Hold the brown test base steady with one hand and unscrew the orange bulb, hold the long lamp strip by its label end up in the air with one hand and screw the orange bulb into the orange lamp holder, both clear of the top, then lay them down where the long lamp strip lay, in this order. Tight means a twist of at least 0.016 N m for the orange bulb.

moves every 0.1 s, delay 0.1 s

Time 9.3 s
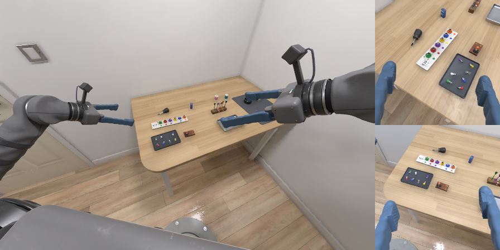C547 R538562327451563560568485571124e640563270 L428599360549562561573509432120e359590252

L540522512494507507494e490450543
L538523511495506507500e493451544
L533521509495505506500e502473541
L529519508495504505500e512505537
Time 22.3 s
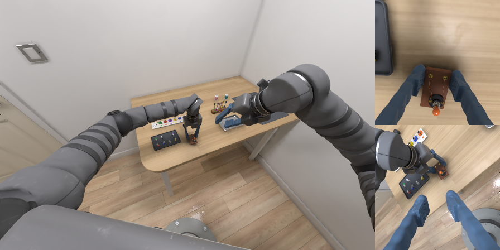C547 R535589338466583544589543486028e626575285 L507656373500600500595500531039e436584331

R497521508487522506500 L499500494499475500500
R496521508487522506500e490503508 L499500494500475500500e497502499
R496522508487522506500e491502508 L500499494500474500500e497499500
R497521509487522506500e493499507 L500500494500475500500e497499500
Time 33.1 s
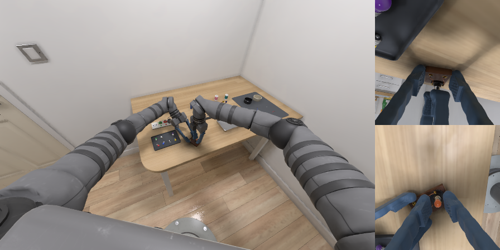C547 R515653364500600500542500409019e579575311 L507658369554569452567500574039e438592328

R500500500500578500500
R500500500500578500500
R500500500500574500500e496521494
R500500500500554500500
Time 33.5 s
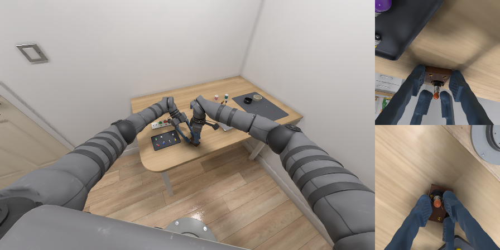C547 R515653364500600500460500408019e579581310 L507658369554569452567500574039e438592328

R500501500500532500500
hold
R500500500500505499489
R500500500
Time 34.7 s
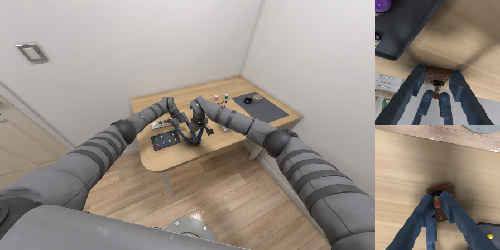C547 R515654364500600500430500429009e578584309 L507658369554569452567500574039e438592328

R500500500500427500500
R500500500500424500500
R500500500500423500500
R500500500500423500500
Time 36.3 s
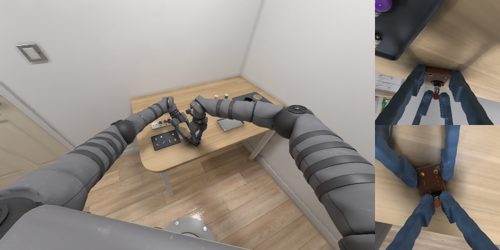C547 R515653364500600500562500579009e578564314 L507658370554569452567500574039e438592328

R499500500500422500500
R499500500500423500500
R499500500500423501500
R500500500500423501500
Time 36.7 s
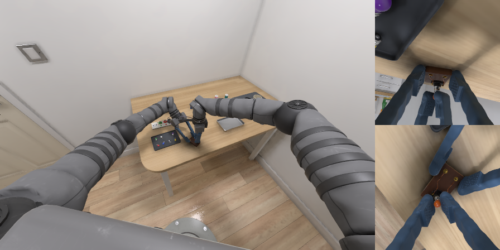C547 R515653364500600500483500599009e577560315 L507658369554569452567500574039e438592328

R500500500500426500510
R500500500500444500500
R500500500500466500500
hold
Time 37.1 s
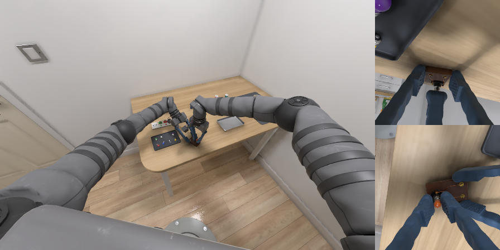C547 R515653364500600500422500562019e576557315 L507658369554569452567500574039e438592328

R500500501500494500500
hold
hold
R500500500
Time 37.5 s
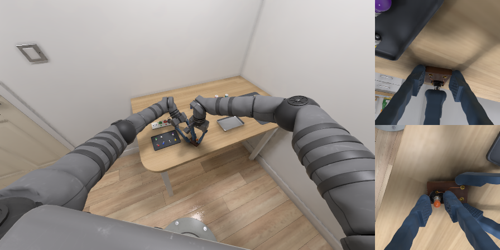C547 R515653364500600500417500555020e576557315 L507658369554569452567500574039e438592328

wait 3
R500500500500523500500e502505499
R500500500500547500500e503508499
R500500500500566500500e503510499
R501500500500574500500e503510499
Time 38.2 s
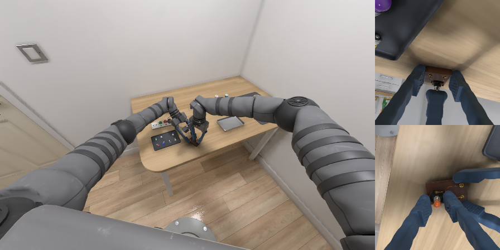C547 R515653364500600500428500569020e576558315 L507658369554569452567500574039e438592328

R500500501500576500500e503510499
R500500500500577500500e503511498
R500500500500578500500
R500500500500578500500
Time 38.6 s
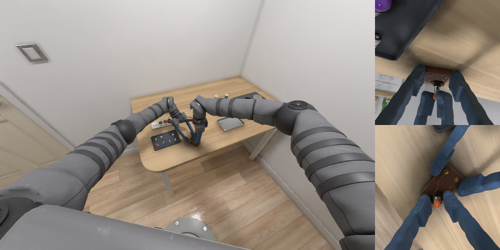C547 R515653364500600500500500600020e577561314 L507658369554569452567500574039e438592328

R500500500500578500500
R500501500500578500500
R500500500500578500500
R500500500500578500500
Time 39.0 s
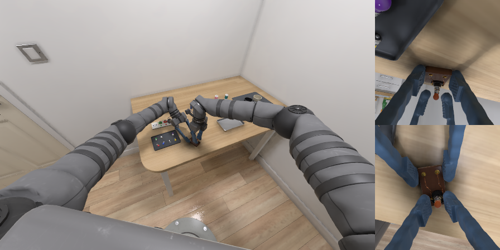C547 R515653364500600500574500567020e578565314 L507658369554569452567500574039e438592328

R500500500500577500500
R500500500500577500500
R501501500500577500500
R500500500500578499500
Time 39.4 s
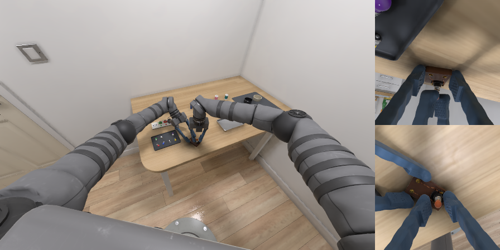C547 R515653364500600500600500491020e579569313 L507658369554569452567500574039e438592328

R500500500500578499500e500518496
R500500500500578500500
R500500500500578500500
R501501500500578500500
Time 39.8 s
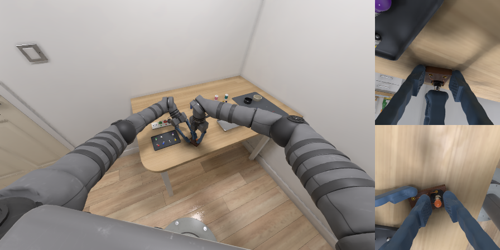C547 R515653364500600500560500420020e579574312 L507658369554569452567500574039e438592328

R500501500500578500500
R500500500500578500500
R500500500500577500500
R500500500500574500500
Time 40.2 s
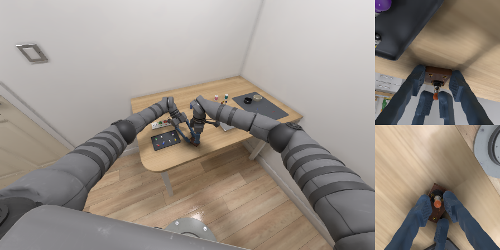C547 R515653364500600500480500402020e579579310 L507658369554569452567500574039e438592328

R500501500500554500500
R500500500500532500500
hold
R500500500500505500489
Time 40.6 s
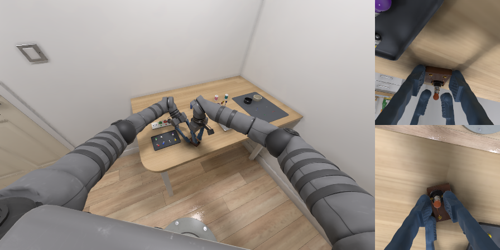C547 R515653364500600500425500434020e578584309 L507658369554569452567500574039e438592328

hold
hold
hold
hold
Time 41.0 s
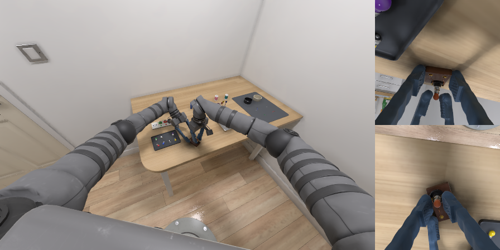C547 R515653364500600500422500437010e578584309 L507658369554569452567500574039e438592328

hold
R500500500500496500500
R500500500500477500500
R500500500500454500500
R500500500500436500500
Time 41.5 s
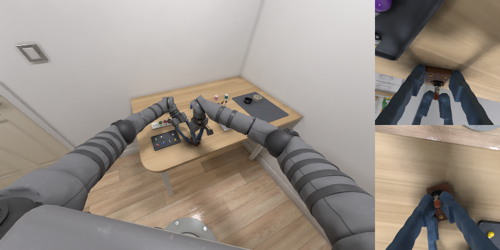C547 R515653364500600500426500433010e579583309 L507658369554569452567500574039e438592328

R500500500500427500500
R500500500500425500500
R500500500500424499500
R500500500500423500500
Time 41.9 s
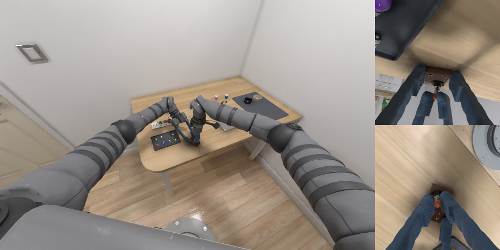C547 R515653364499600500488500401010e579578311 L507658369554569452567500574039e438592328

R500500500500423500500e500485504
R500500501500422500500e500487503
R500500501500422500500
R500500501501422500500
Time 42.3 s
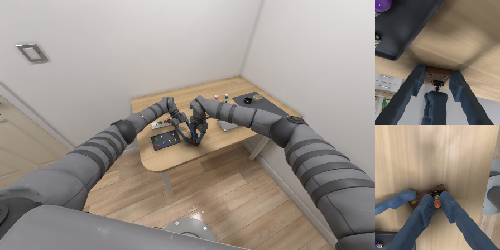C547 R515653364500600500565500424010e579573312 L507658369554569452567500574039e438592328

R500500501501423500500
R500500501500423500500
R500500501500423500500
R500500501500423500500
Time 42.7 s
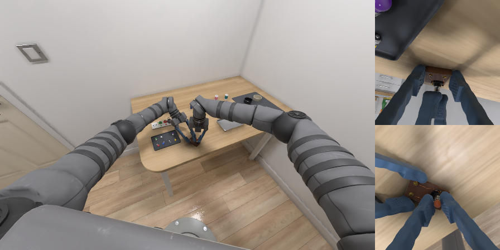C547 R515653364500600500600500497010e579568313 L507658370554569452567500574039e438592328

R500500500500423500500
R500500500500422500500
R500500500500422500500
R499500500500422500500
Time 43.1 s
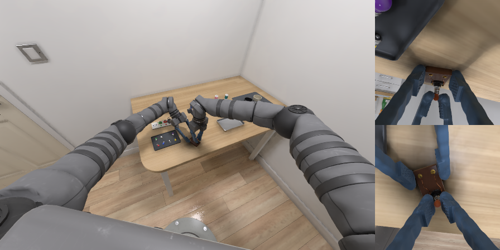C547 R515653364500600500570500572010e578564314 L507658369554569452567500574039e438592328

R499500500500423500500
R499500500500423500500
R499500500500423500500
R499500500500422500500
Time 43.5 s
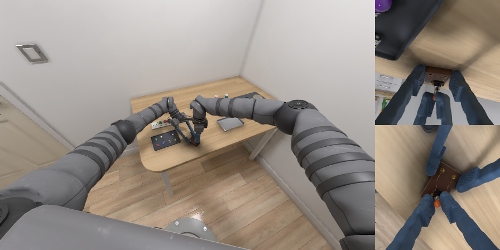C547 R515653364500600500494500600010e577560315 L507658369554569452567500574039e438592328

R500500500500426500510e498495501
R500500500500444500500
R500500500499466500500
hold
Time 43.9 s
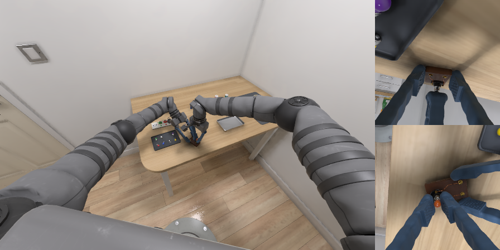C547 R515653364500600500425500566010e576557315 L507658369554569452567499574039e438592328

hold
hold
hold
hold
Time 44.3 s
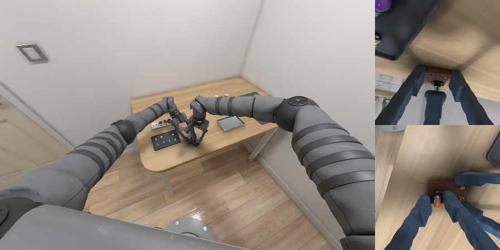C547 R515653364500600500417500556020e576557315 L507658369554569452567500574039e438592328

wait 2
R500500500500523500500
R500500500500546500500
R500500500501566500500
R500500501501574500500
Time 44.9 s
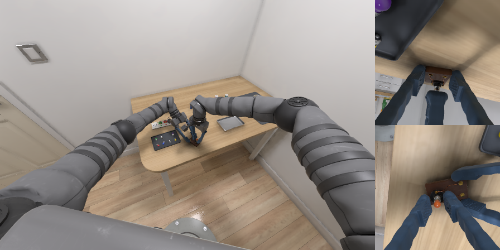C547 R515653364500600500435500576020e576558315 L507658369554569452567500574039e438592328

R500500501500576500500
R500500500500577500500
R500501500500578500500
R500500500500578500500
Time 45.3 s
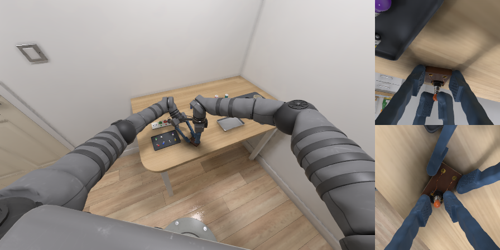C547 R515653364500600500510500599020e577560314 L507658369554569452567500574039e438592328

R500500500500578500500e504514498
R500500500500578500500
R500501500500578500500
R500500500500577500500
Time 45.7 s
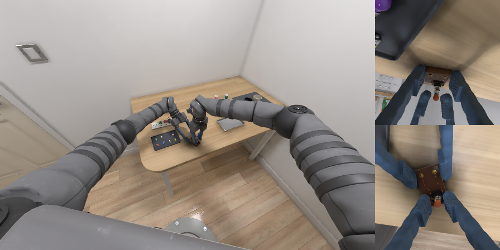C547 R515653364500600500581500559020e578564314 L507658369554569452567500574039e438592328

R500500500500577500500
R500500500500578499500
R500500500500578499500
R500500500500578499500
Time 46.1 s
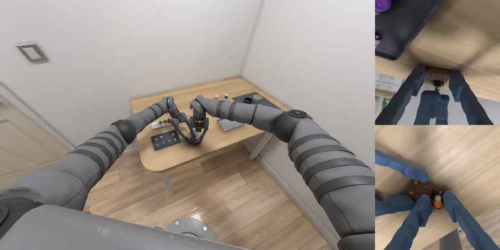C547 R515653364500600500598500480020e579568313 L507658369554569452567500574039e438592328

R500500500500578500500
R501501500500578500500e501519495
R501500500500578500500e501520495
R500501500500577500500
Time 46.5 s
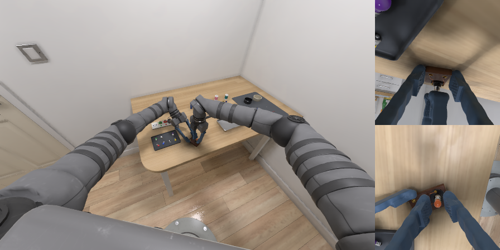C547 R515653364500600500551500414020e579573312 L507658369554569452567500574039e438592328

R500500501500577500500
R500500500500577500500
R500500500500578499500
R500500500500574499500
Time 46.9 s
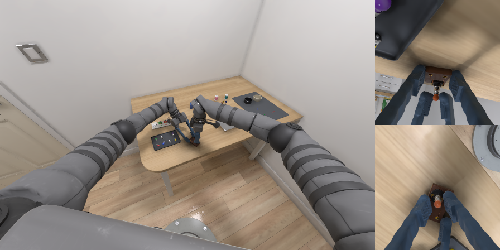C547 R515653364500600500470500404020e579579310 L507658369554569452567500574039e438592328

R499501500500555500500
R500500500500532500500
R500501500
R500500500500505500489
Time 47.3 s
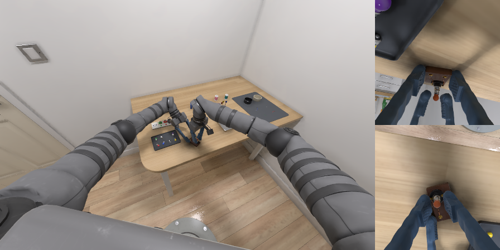C547 R515653364500600500424500435020e578583309 L507658369554569452567500574039e438592328

R500500500
hold
hold
R500500500500496500500
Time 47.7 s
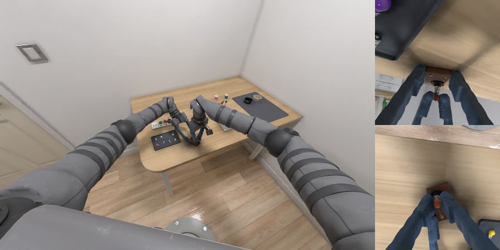C547 R515653364500600500422500437010e578583309 L507658369554569452567500574039e438592328

R500500500500476500500
R500500500500454500500
R500500500500436500500
R500500500500428500500
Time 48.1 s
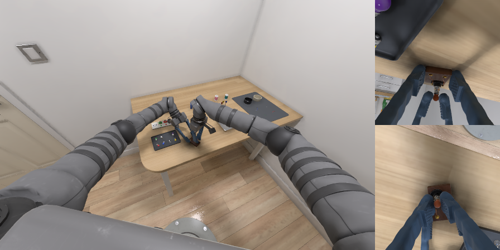C547 R515653364500600500442500418009e579582310 L507658369554569452567500574039e438592328

R500500500500424500500
R500500500500423500500
R500500500500423500500
R500500500500423500500
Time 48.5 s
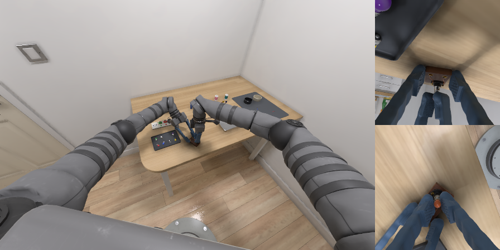C547 R515653364500600500519500402009e579576311 L507658369554569452567500574039e438592328

R500500501501423500500
R500500501501423500500e500487503
R500500501500422500500
R500500501500422500500
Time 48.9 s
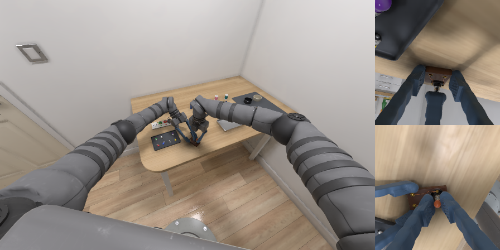C547 R515653364500600500585500448009e579571313 L507658369554569452567500574039e438592328

R500500501500422500500
R500500501500423500500
R500500501500423500500
R500500501500423500500
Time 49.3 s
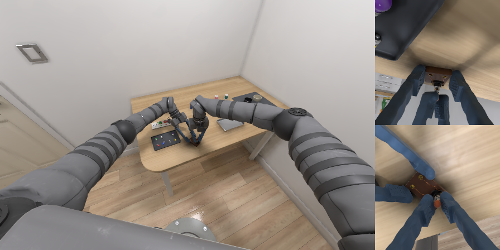C547 R515653364500600500596500528009e578566314 L507658370554569452567500574039e438592328

R500500501500423500500
R499500500500423500500
R499499500500422500500
R499499500500422500500
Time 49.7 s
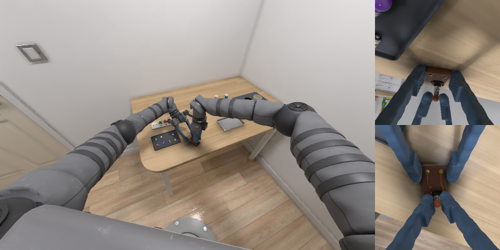C547 R516653364500600500544500590009e577562314 L507658369554569452567500574039e438592328

R499500500500422500500
R499500500500423500500
R499500500500423500500e498494501
R500500500499427500500
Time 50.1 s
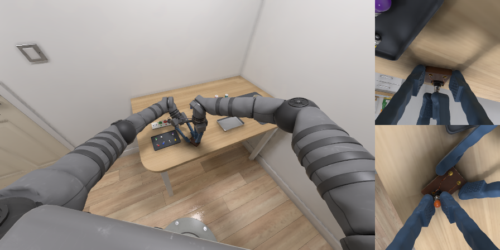C547 R515653364500600500463500593009e576558315 L507658369554569452567500574039e438592328

R500500500499445500500
R500499500
R500496500
R500493500
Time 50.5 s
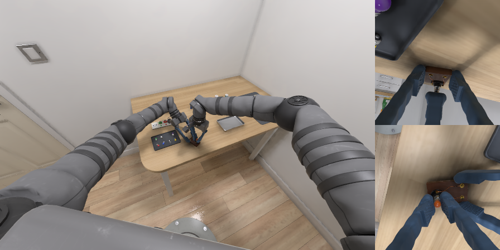C547 R515653364500600500419500559009e576557315 L507658369554569452567500574039e438592328

hold
hold
hold
hold
